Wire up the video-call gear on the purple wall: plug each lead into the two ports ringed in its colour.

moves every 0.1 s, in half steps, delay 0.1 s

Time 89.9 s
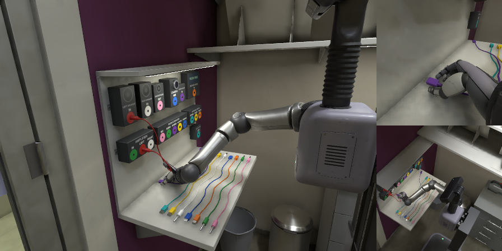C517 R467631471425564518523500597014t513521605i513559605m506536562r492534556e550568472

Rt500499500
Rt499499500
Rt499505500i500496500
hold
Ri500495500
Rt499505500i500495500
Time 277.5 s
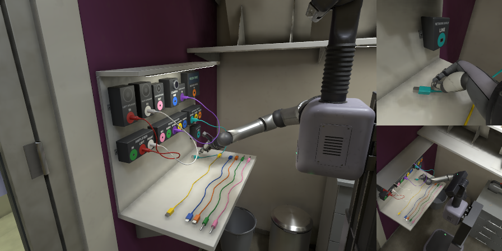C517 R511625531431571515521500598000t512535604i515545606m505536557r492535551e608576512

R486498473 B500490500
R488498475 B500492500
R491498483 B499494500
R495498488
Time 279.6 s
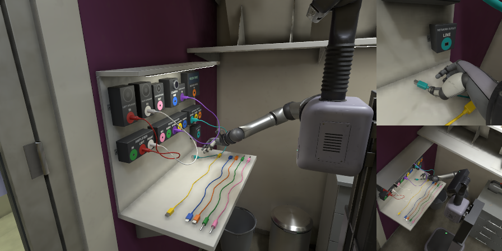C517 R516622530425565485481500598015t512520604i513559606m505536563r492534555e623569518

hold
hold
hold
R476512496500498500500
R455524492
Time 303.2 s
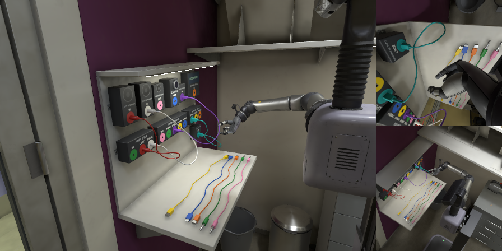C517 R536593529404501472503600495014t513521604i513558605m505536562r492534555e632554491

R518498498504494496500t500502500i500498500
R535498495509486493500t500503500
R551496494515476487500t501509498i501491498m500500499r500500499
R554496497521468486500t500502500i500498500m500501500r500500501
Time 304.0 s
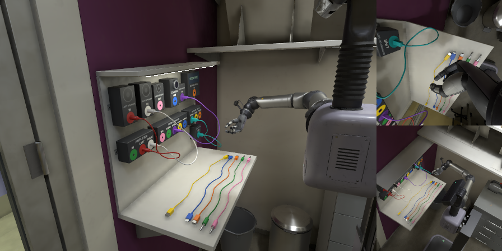C517 R547593528414517452513599511003t513528604i513551605m505536562r492533555e634552491

R543498496528458480500
R541500495528458478500
R539500493528460478500
R537500493528460478500t500499500
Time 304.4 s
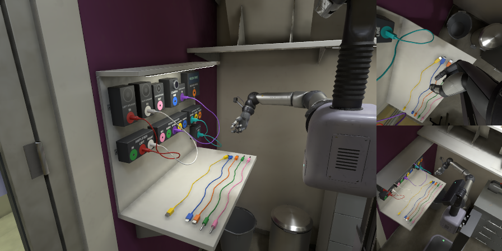C517 R553593527426531440518595527006t513526604i513553605m505536562r492533556e634552491

R535502491528460480500
R535502491528458480500
R533504491526458480500
R533506489526460478500
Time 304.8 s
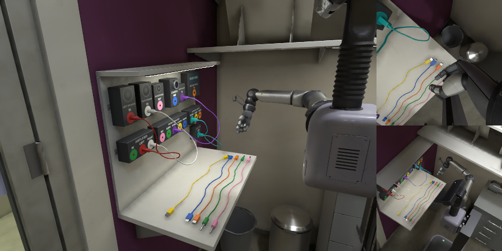C517 R560594526444548432520587544007t513525604i513553605m505536562r492534556e634552491

R531506489528460478500
R529508486528460478500
R527510486528460480500
R527514484528460480500
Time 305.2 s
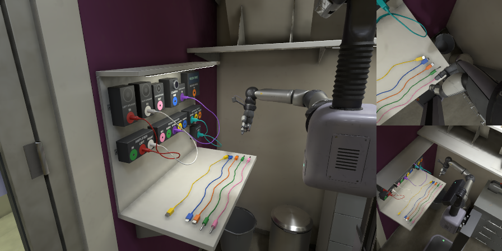C517 R565596524465563430518577561007t513525604i513553605m505536562r492534556e634551490

R525516484528460478500
R524518482528460478500
R520522482528460478500
R518524479528460478500
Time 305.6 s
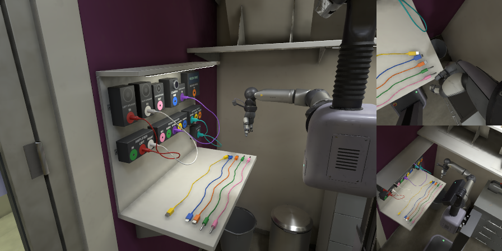C517 R571599522490577436510564576007t513525604i513553605m505536562r492534556e636550489

R516526479528460478500
R514528477528460478500
R510530477528460478500
R508532477528460478500
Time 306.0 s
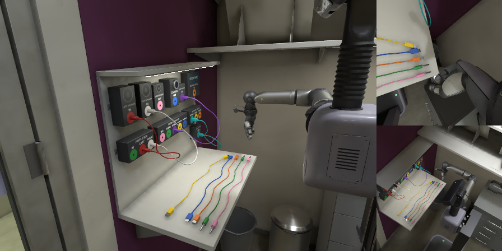C517 R574603520509584447501553585007t513525604i513553605m505536562r492534556e638550489

R504534476528460480500
R502536474528460480500
R498538474528460480500
R496540474528460478500
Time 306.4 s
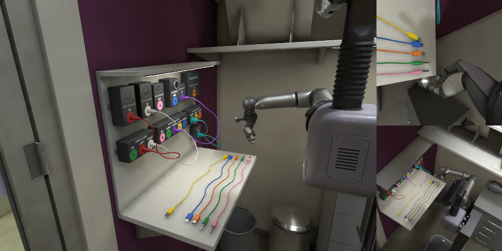C517 R575609517528589464488541591007t513525604i513553605m505536562r492534556e638549489

R490542473528460478500
R488544473528460480500
R480544472530460480500
R476544472530460480500
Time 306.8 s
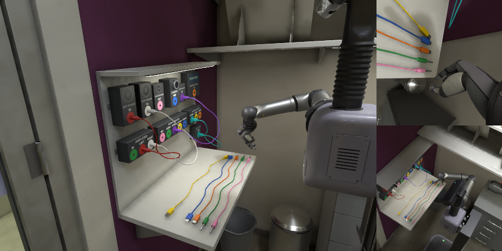C517 R575615514543589485472529592007t513525604i513553605m505536562r492534556e636551490

R466542475530460482500
R458540476530460482500
R448534479532460483500e451556512
R439524483532460483500
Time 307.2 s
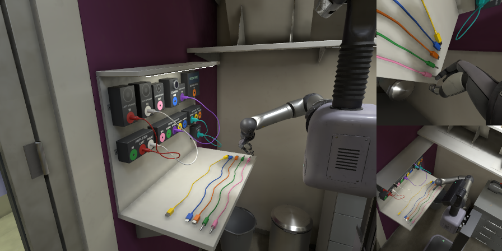C517 R571622512553585509456519588007t513525604i513553605m505536562r492534556e631556492

R431514488534462483500
R424504494533462485500
R416494499535464485500
R407484504535464485500
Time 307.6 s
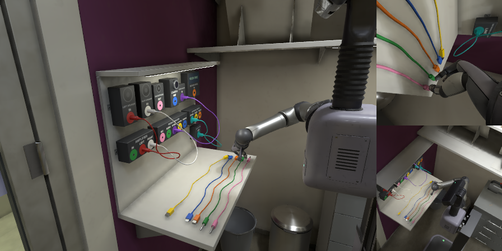C517 R562625510556576534439509579007t513525604i513553605m505536562r492534556e622565493

R399476509531468487500e426546496
R392472515525474490500e422540493
R396476523517484493500e424534492
R407484528
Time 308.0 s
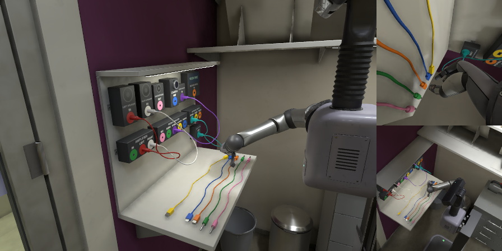C517 R545621513553564557426501567007t513525604i513553605m505536562r492534556e608574492

R436490525
hold
hold
hold
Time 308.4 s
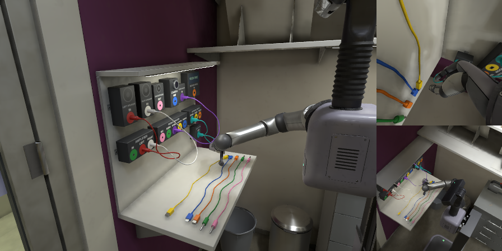C517 R535620516552562559425500566007t513525604i513553605m505536562r492534556e602576492

hold
hold
R511518511
R522538522
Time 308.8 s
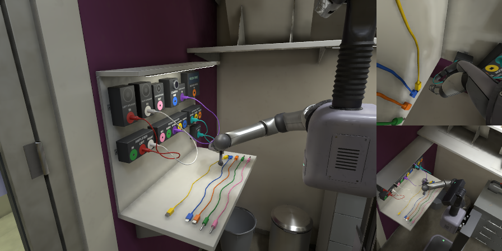C517 R535620517552562559425500566007t513525604i513553605m505536562r492534556e602576492

R528552528500502500500
R528554526
R520548520
R513542511
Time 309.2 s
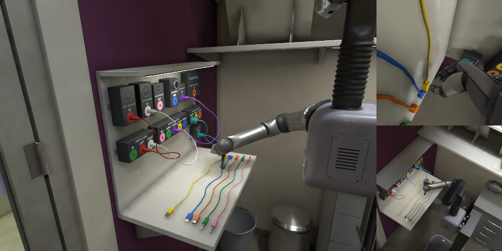C517 R538627521552562559425500566007t513525604i513553605m505536562r492534556e604576492

R507530507
R504516502
hold
hold
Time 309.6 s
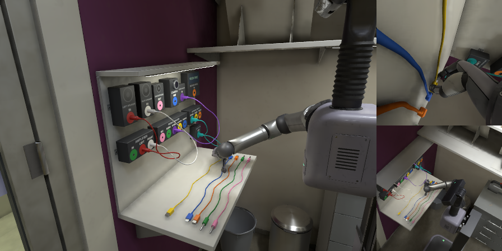C517 R540632522552562559425500566007t513525604i513553605m505536562r492534556e605577491

Rt500503500i500496500
Rt500504500
Ri500495500
Rt500504500i501494500
Ri501493500
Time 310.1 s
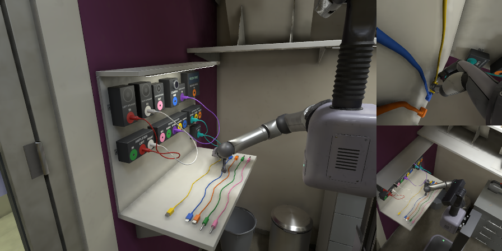C517 R540632522552562559425500566003t513528604i513552606m505536562r492534556e605577491

Rt500504500i501492499
Rt500504500i501492498
Rt500502500i501495499
Rt500503499i501492498r500500499
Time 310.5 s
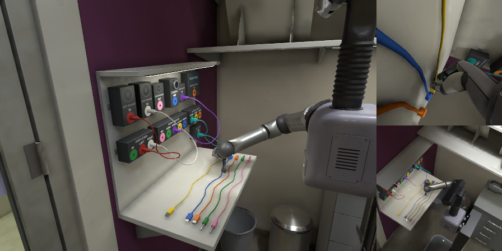C517 R540631522552562559425500566000t513531605i513548606m505536562r492534556e605577491

Rt501508497i502487496m500500497r500500498
R500500498t501509497r500500497
R500492498i502487496
R500482496m500500497r500500498
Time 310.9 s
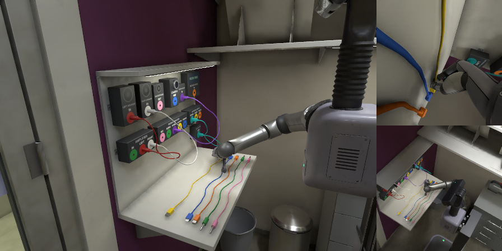C517 R540632523552562559425500566000t512531604i513546606m505536560r492534554e605577491

R500468498t501510497r500500498e508494503
R500458498t501508498i502492497m500500497r500500498
R500464498t500507498i501494498r500500498
Ri501494498m500501499r500501499
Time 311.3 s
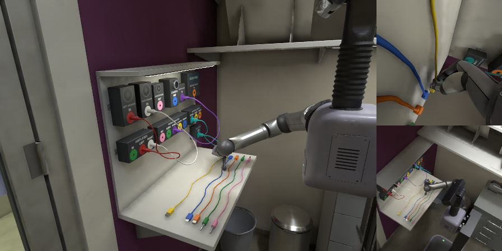C517 R540628522552562559425500566000t513530605i514544606m505536557r492534551e606576492

hold
Ri501494498
hold
hold
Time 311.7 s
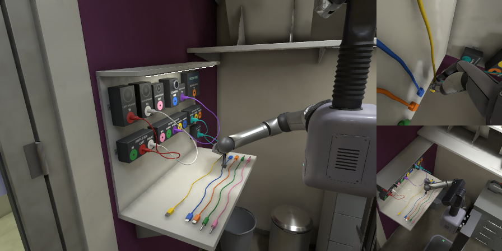C517 R540626522552562559425500566000t512529605i514543605m505537556r492534550e606575492

R498484496506492503500t501510497i501492497
R497470494510484505500t501511497r500501499
R495458494515474509500m500500499
R495456494519468510500t501512497i501492497
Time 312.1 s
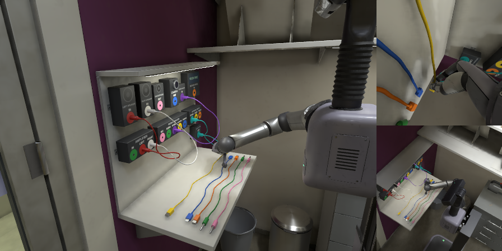C517 R539624522550561562423498564000t512528605i514542605m505537556r492535550e607575492

R492458495523462512500
R492462495525458510500r500500499
R492464499525456510500
R492466501525454508500
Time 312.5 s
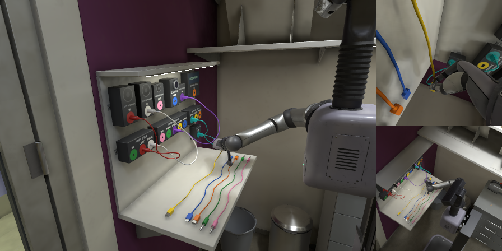C517 R538618522534556576413487548000t512528606i514542605m505537555r492535549e613571493

R492466503524452506500
R494466505522452504500
R496464506520450502500
R497464506518450500500
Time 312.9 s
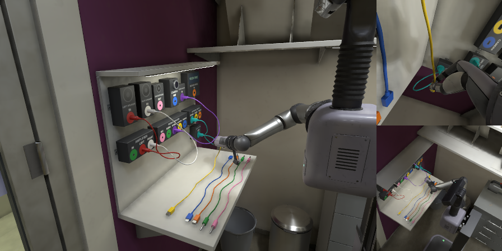C517 R536612523512546588405479524000t512528606i514542605m505537555r492535549e621566493

R499462506514448497500
R501460506510448495500
R504460504507448493500
R504458504503448490500
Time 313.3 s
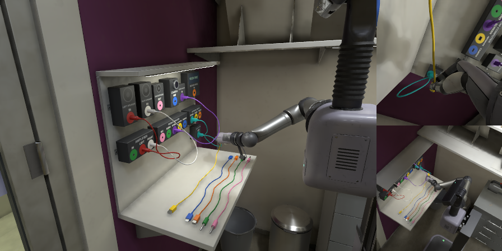C517 R535606525488539591402479496000t512528606i514542605m505537555r492535549e630559492

R504458504499448488500
R504456504497448486500
R506456503495450484500
R506454501493450483500
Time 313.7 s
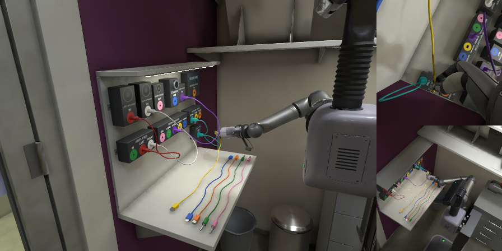C517 R535600526466539585406484469000t512528606i514542605m505537555r492535549e638552489

R506456501494450481500
R506454499494450479500
R506454497494450479500e513498493
R504452494494450479500
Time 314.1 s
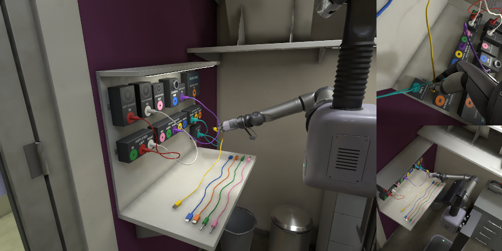C517 R535594526449546573416491446000t512528606i514542605m505537555r492535549e643548486

R501448494494452479500
R494448497494452477500
R480448504496454480500
R465452511496458482500
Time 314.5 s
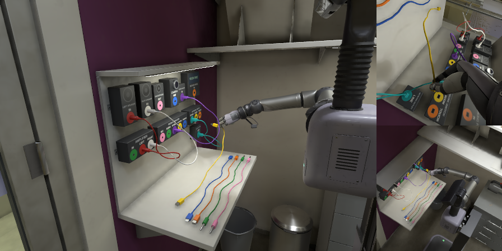C517 R535587525437554556432498427000t512528606i514542605m505537555r492535549e642548486

R446460521497470486500
R433472528
R444482523
hold
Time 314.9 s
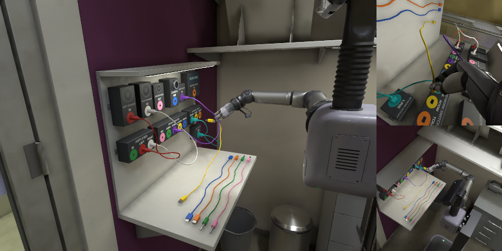C517 R528581527433560543447501415000t512528606i514542605m505537555r492535549e632553491

hold
hold
hold
hold
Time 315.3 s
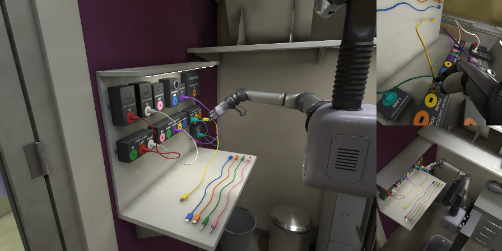C517 R524580529433561543447502415000t512528606i514542605m505537555r492535549e627554493

hold
hold
hold
R493496509500500496500
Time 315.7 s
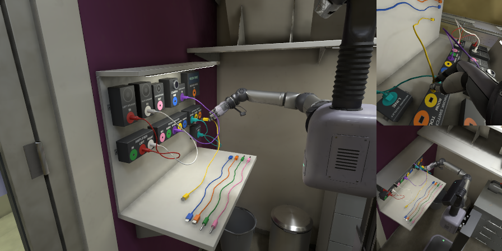C517 R524580529433561543447502415000t512528606i514542605m505537555r492535549e627554493

R484494521501502490500
R477490532501502486500
R473490534501502486500
R474492528501502488500
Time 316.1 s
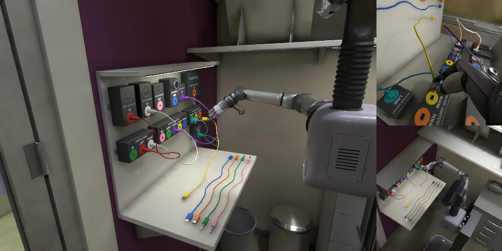C517 R523579532435563543447504415000t512529606i514542605m505537555r492535549e623555494

R474494518
R479498510
R484500505
R488500501
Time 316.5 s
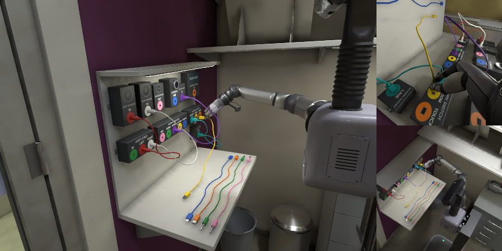C517 R519579536439566544447506416000t512529606i514542605m505537555r492535549e616556495

R490498499
R492498499
R494498501
hold
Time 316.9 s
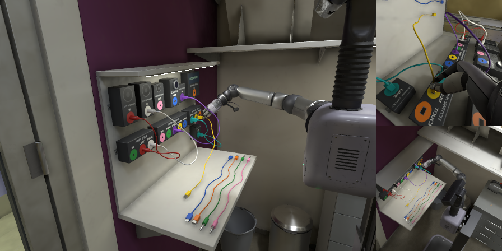C517 R517579536439566544447507416000t512529606i514542605m505537555r492535549e614556495

hold
Rt501514496i502490496m500500499
Rt501516495i502488495r500500499
Rt502517495i503487495m500500498
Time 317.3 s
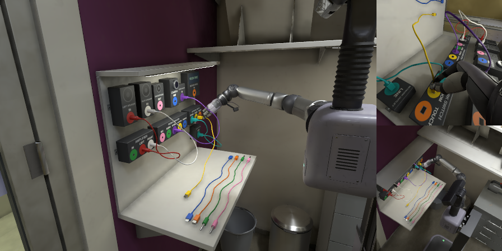C517 R517579537439566544446507416000t512528606i514542605m505537555r492535549e613556495

Ri500489495r500501499
Rt501513496i498493497
Rt502516496i502491497
Rt502514496i501493497
